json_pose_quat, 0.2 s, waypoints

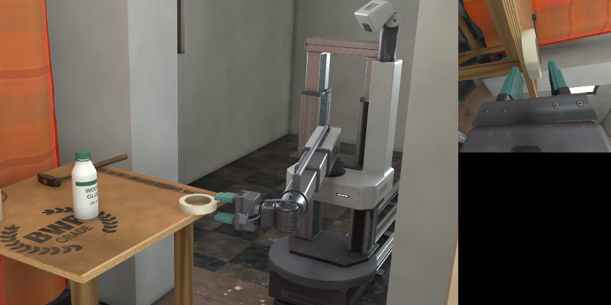R 813 4 13, 18 -98 0, 1 0 100, 47. Camera 2099 782 624, -82 -48 -29, -51 86 2
{"arm": {"position": [0.813, 0.004, 0.013], "rotation": [0.704, 0.704, 0.066, 0.062], "gripper": 0.047}}

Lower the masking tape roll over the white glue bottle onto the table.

{"arm": {"position": [0.816, -0.013, 0.013], "rotation": [0.703, 0.705, 0.067, 0.068], "gripper": 0.004}}
